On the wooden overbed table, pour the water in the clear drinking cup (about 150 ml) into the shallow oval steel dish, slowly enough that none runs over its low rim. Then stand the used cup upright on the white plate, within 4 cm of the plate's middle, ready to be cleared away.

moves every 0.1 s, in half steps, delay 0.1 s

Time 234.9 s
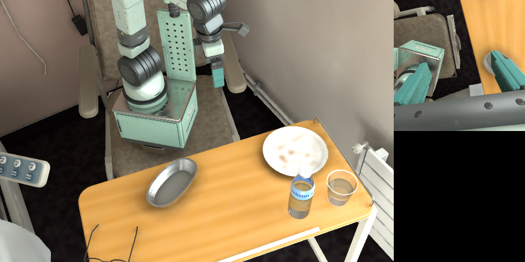C550 R497728495505600502521501402094e435676549

hold
R506502498498490500500
R514506493494474498500
R523512486488454497500
R533516480482434497500
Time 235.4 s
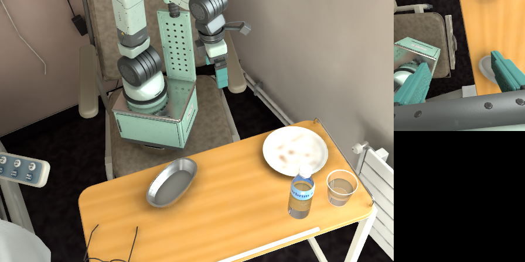C550 R499729494505600500534498406094e436676549

R542520475478416499500
R548520473474408502500
R552522473470402504500
R550522473470404508500
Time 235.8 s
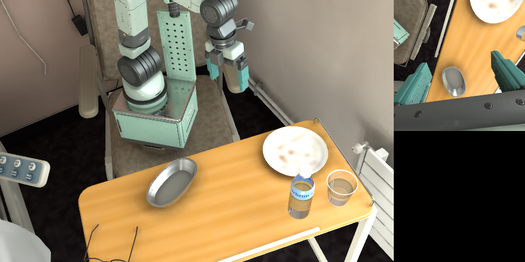C550 R508733489509599487582485444094e439676547

R552522473469402512500
R552522471467404516500
R550520473467408518500
R550522473465410522500
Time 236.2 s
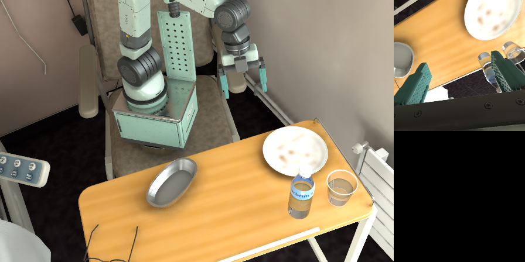C550 R520738482514595472598490516094e443677545

R554522472464410526500
R554522472464410530500
R554522472462412533500
R554524470462414537500e528510472
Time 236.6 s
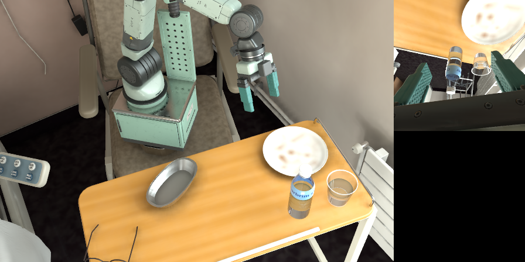C550 R531743476518589459566521573094e449678541

R554524472463416541500e527514460
R556524470461420543500e527516452
R560524470459420545500e533520454
R560524470457422547500e538522461
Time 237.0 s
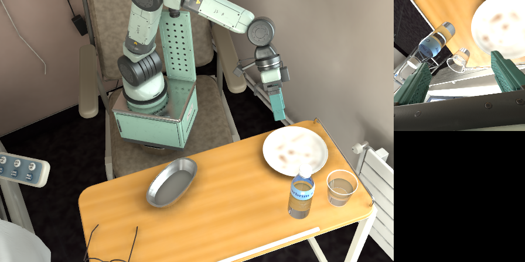C550 R543748470521581446503555584094e456681533

R560526470457424551500
R560528468457428553500
R562530468455432555500
R566532466454432559500
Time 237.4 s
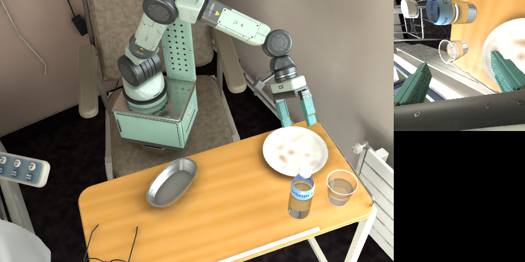C550 R556754463525571435440564547094e465687525

R568534464454436563500
R566538460454438565500
R560540460456446561500
R552538463459454555500
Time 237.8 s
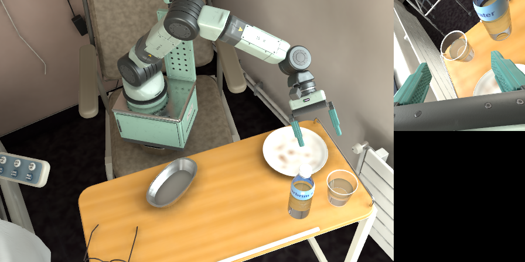C550 R570762455527560425406533492094e479696518

R536532470471466542500
R521524477480478527500
R509514483487488515500
R504506496
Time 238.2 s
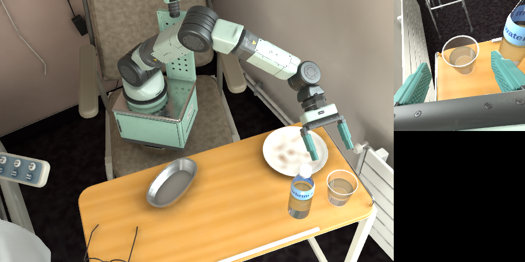C550 R577768449529552420406501467094e487705515

hold
R500500500500500500500
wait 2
R500506498
R502516494
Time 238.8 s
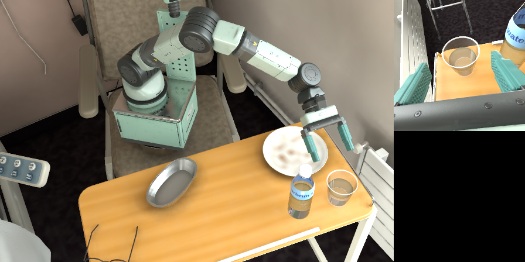C550 R578769449529551419406500466094e488705515

R505532484
R508546475
R512552467
R514558463
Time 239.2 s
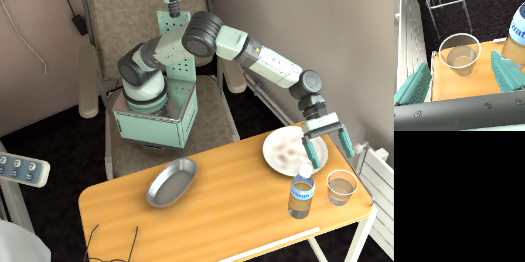C550 R579775446529551419406500466094e491709513

R515556459
R513550457
R514540461
R512532465
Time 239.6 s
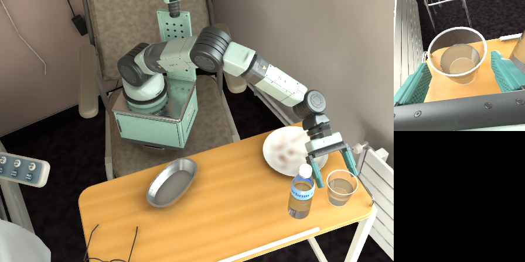C550 R582786437529552419406500466094e496719508

R510522473
R507514482
R503506490
hold
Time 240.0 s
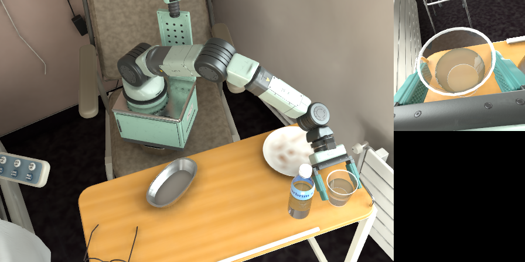C550 R584792432529552419406500466094e498726505

hold
R500500500500500500478
hold
hold
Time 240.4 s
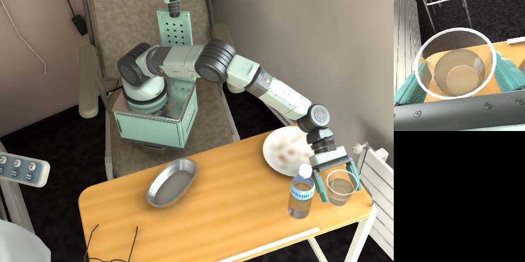C550 R584792431529552419406500466092e498726504

hold
hold
R500494502
R500482502
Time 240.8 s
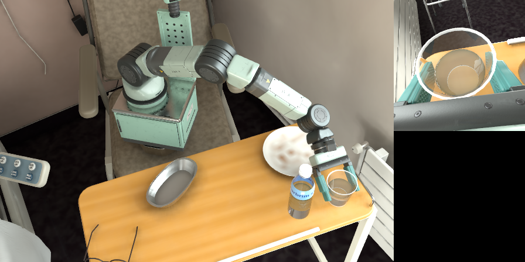C550 R584792431529552419406500466078e498726504

R500464506
R501448514500502500500
R492442531500508500500
R479438549500512500500
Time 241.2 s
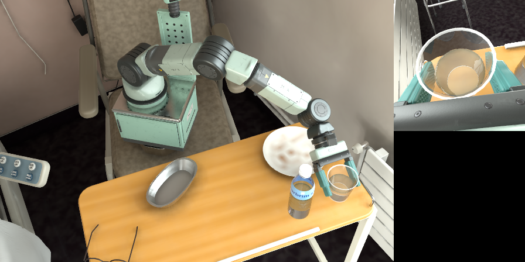C550 R584786432529552419406500466078e497723506

R456452557500516500500
R434464558500520500500
R417480547500524500500
R408488536500526500500
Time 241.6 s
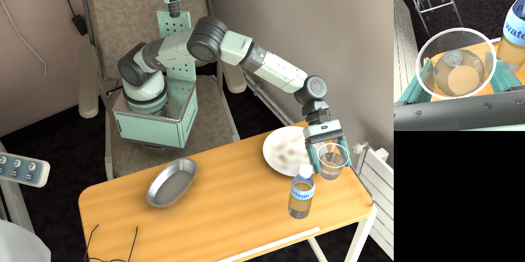C550 R575775444520551417403500477078e492711513

R400492529500528502500
R397494521500528502500e465462512
R397498515500530500500
R394498511500532500500
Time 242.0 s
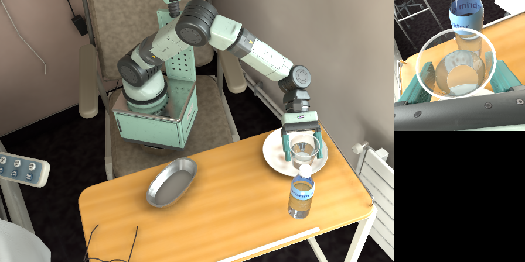C550 R555773450504551414400500496078e485701518

R392500509502532500500
R392500505502532502500
R392500503500532502500
R392500501500534500500
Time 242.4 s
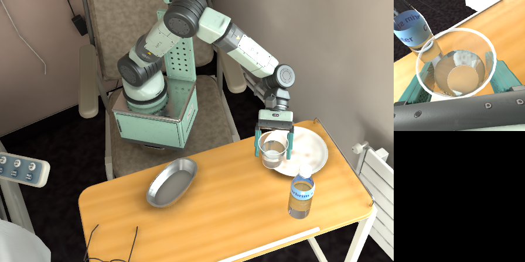C550 R533773452485552416402500518078e478695520

R396502501504532500500
R396504501510532499500
R398504499514530497500
R398506499516530495500
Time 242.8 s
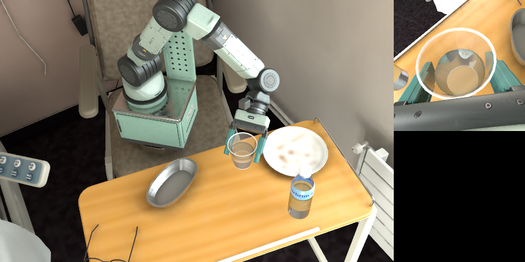C550 R511773453466554423408499540078e471691522

R398508499520528493500
R402508500522526493500
R404508500521524491500
R406510500521522489500
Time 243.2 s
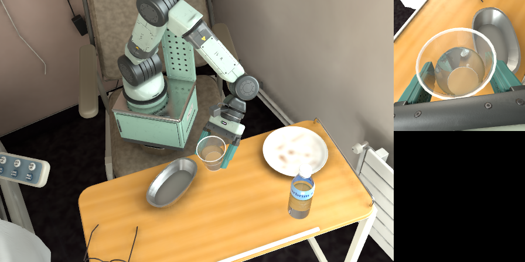C550 R489775452455566440419497558078e461686522

R414512498521518489500
R424510499519514489500
R444508500513510491500
R458506501510506493500
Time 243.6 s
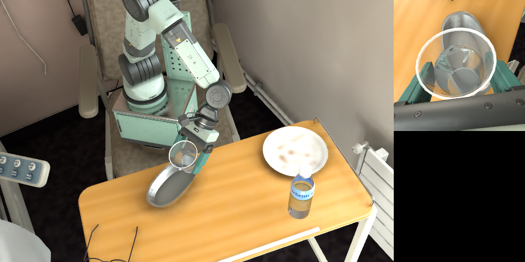C550 R470777452454578457427494568078e451683524

R476504500506502496500
hold
hold
hold
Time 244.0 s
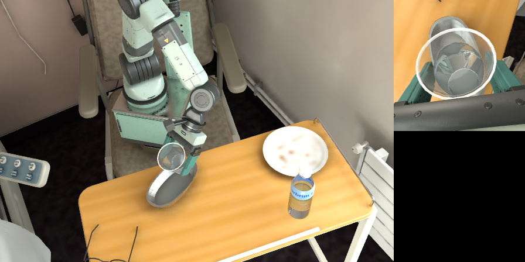C550 R464778452456581462428493569078e448682524

R500500502506502496500
R500504502511502491500
R500512498517500487500
R500520498521498485500
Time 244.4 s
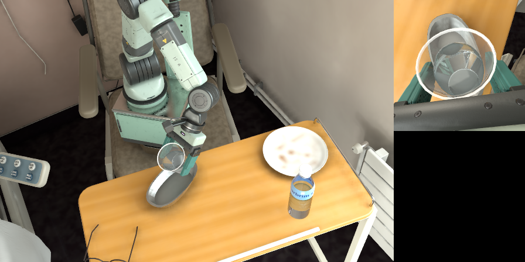C550 R464779453458584466429492570078e448682524

R500526500525500484500
R500530498525500482500
R500526500523500484500
R500518500521500485500
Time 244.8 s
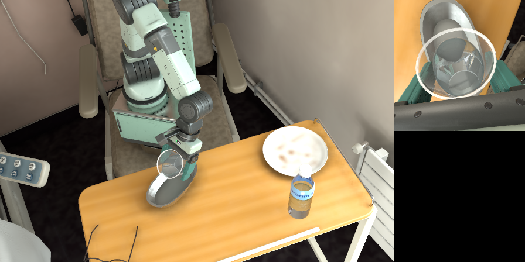C550 R464784452468593481427489568078e445683519

R500508502517500487500
R502504502515500489500
R502500504513500491500
R502500502511500491500
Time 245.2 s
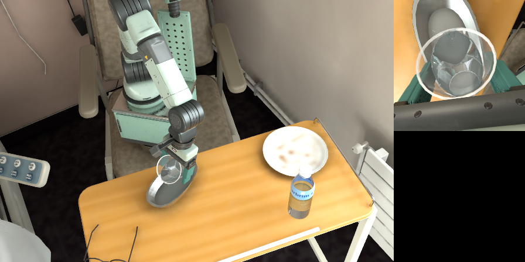C550 R464787452477597494426487566078e443685514

R502500502510500493500
R502500502510500493500
R500500502510500493500
R500500502510500493500
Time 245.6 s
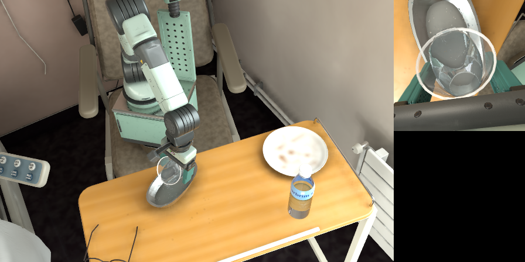C550 R465787453483599502425486565078e441686512

R502500502510500493500
R502498502510500493500
R502498502510500493500
R500500502510500493500
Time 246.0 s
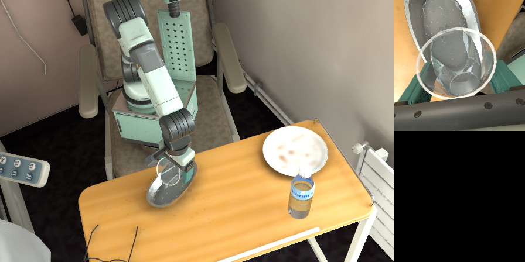C550 R465787453488599509424485564078e440687510

R500500504512500493500
R502498504511500491500
R502496504511500491500
R504498502513500489500
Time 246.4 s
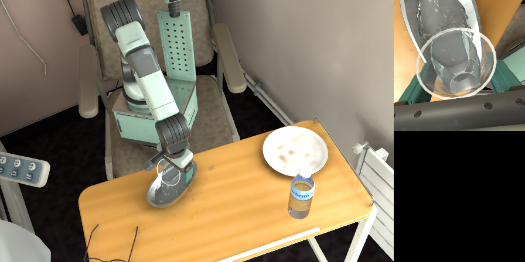C550 R465787454493598517424484562078e438688507

R502498502515500489500
R500498502515500489500
R502496502515500491500
R502496504515500491500
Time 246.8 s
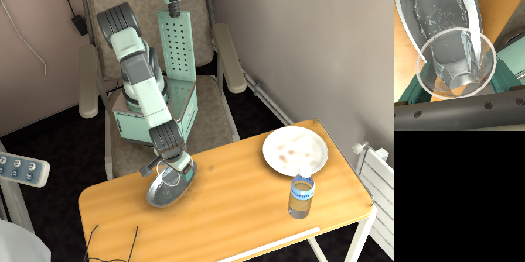C550 R466787455501596527422484561078e435690503

R502498502517500489500
R500498502517500487500
R500498502515500489500
R500498502517500489500
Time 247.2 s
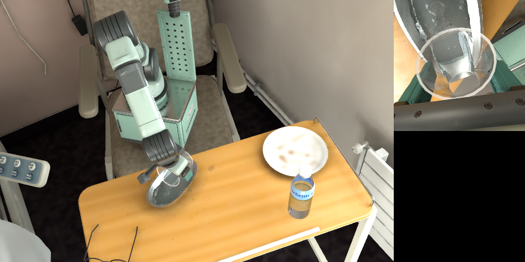C550 R466786455508592538421483559078e433694499

R500498500517500489500
R500498500517502487500
R500498500517500487500
R498498498519500487500
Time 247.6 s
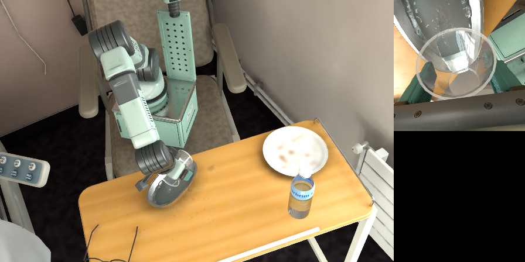C550 R466786455516586549420483557078e430697493

R498498498519500487500
R498498498517500487500
R500498498515500491500
R500498498512500493500
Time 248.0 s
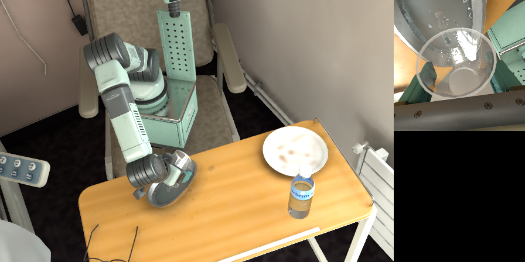C550 R466785455524576560418483554077e427703488

R500500498506500496500
hold
R500500500
hold
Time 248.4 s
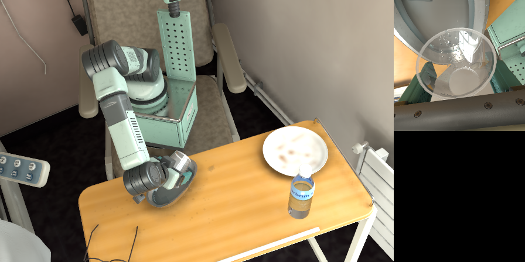C550 R466785455527572564417483553077e426706485

hold
R500494500494500504500
R500484498487500509500
R502474496475500518500e527454546
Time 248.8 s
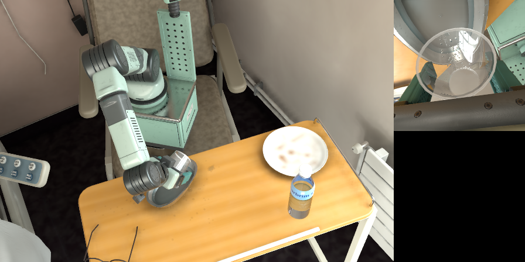C550 R466785455526573563417483554077e426705486

R506466496462500529500
R518464497448500535500
R530466498441498542500
R544470503437494544500
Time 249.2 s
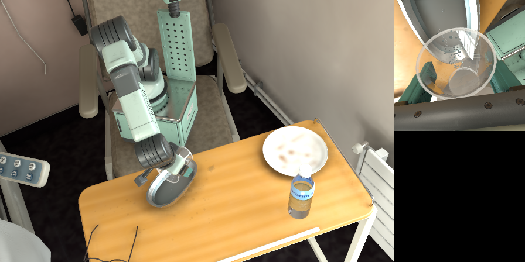C550 R467778454511590541421483558077e433693499

R561472506437490542500
R573476509436484538500
R577482511438478536500
R587484512438468530500
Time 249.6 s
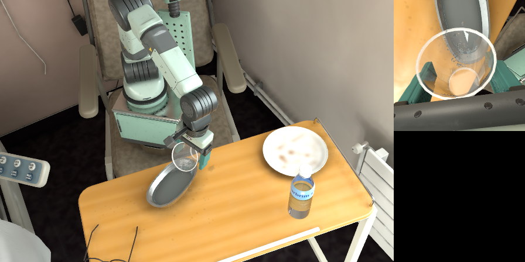C550 R479772455480598496421486560077e445684517

R599486516441458524500
R614488521445450518500
R620492522451446511500
R626496524452444505500
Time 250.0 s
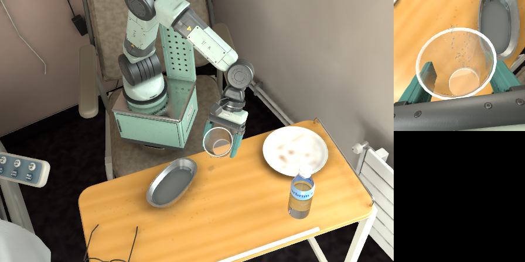C550 R501769458472581448408493539077e456683525

R628498526452442501500e544514503
R630506530460444497500e544520491
R628514532472450494500e550522493
R622526532484458495500e558528492
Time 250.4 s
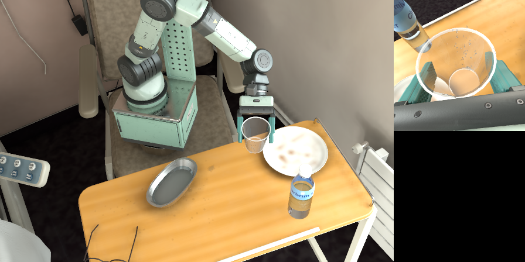C550 R528769464499558418400498500077e465686526

R612538531494468498500
R588548524500480500500
R563554518
R541556511500498500500
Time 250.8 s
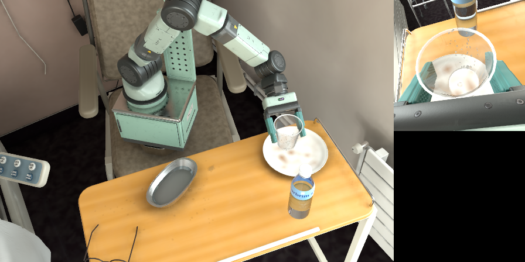C550 R552777471520552417403500476077e478693524

R520548505
R508538501
R502528500
R500520498
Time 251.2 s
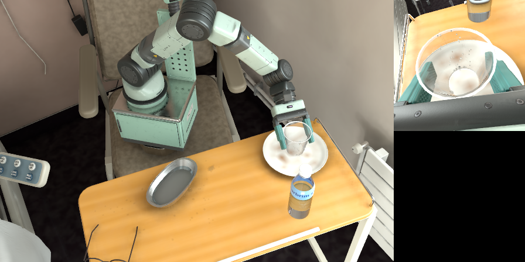C550 R558787473521552417403500475077e487701521

R500514500
R500508500
hold
hold
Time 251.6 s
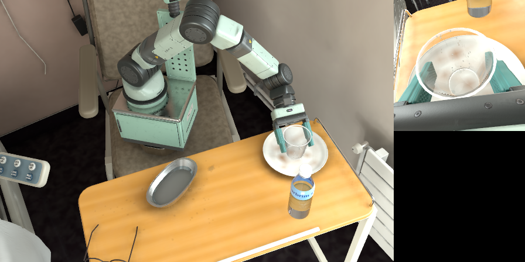C550 R558790473521552417403500475077e488702520

hold
R500502500500498500517
hold
hold
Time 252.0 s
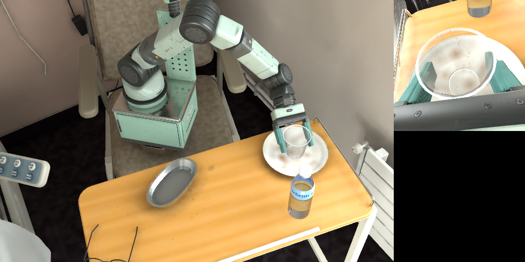C550 R558790473522551417403500475077e488702520

hold
hold
hold
hold
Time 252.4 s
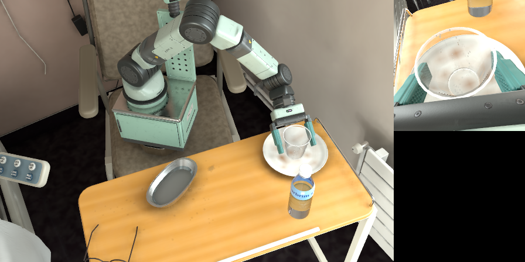C550 R558791473522552417403500474094e488702520

Re495506482
Re492510470
R498498500e492508472
R497494508e493500488
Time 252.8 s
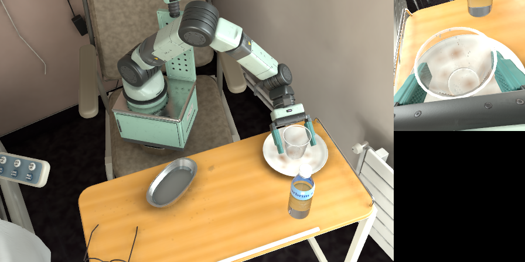C550 R558791473522552417403500474094e487703517

R493486520
R490472537
R487460549
R486446557
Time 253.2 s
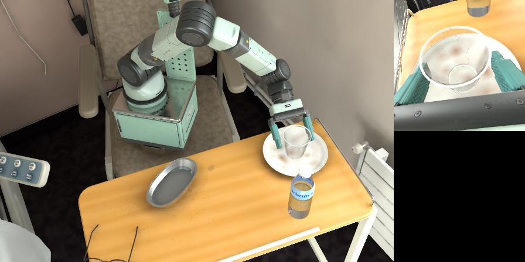C550 R557787477522551417403500474094e485701518

R486434561
R488428555
R489430543e463470522
R492446527e472482502
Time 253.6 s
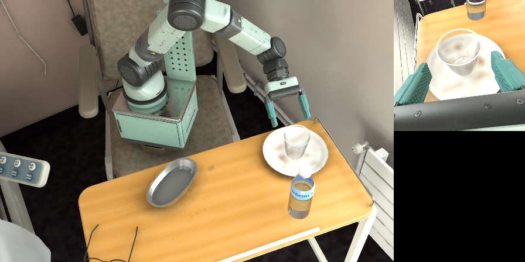C550 R554774490522551417403500474094e478693526

R495462514
R498482506
R500494502
hold
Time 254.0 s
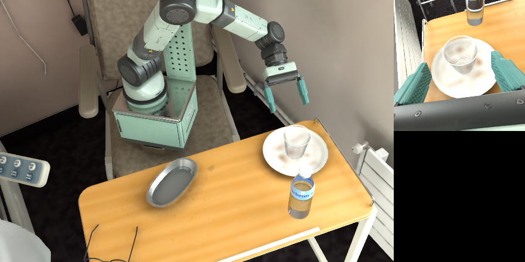C550 R553766494522552417403500474094e474690527

hold
hold
hold
hold
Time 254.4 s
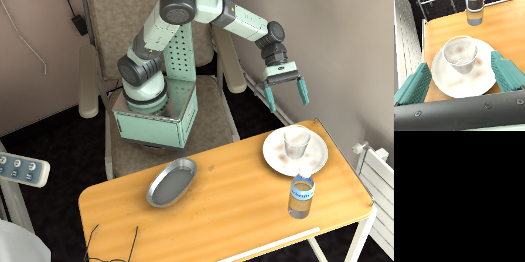C550 R553766494522552417403500474094e474690527

hold
hold
hold
hold
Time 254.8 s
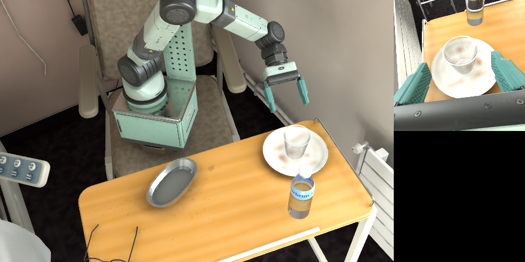C550 R553766494522552417403500474094e474690527

hold
hold
hold
hold
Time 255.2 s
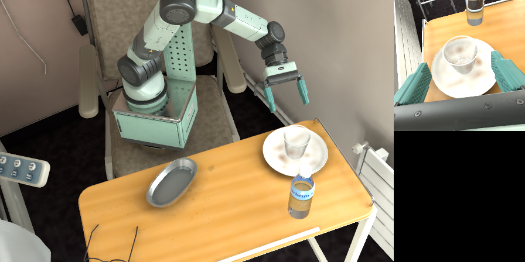C550 R553766494522552417403500474094e474690527

hold
hold
hold
hold
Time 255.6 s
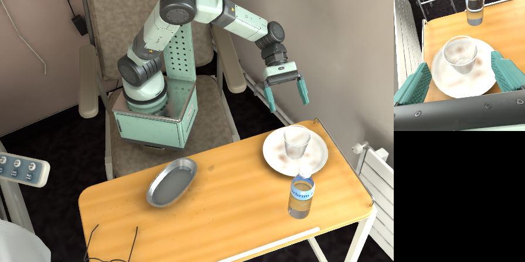C550 R553766494522552417403500474094e474690527

done
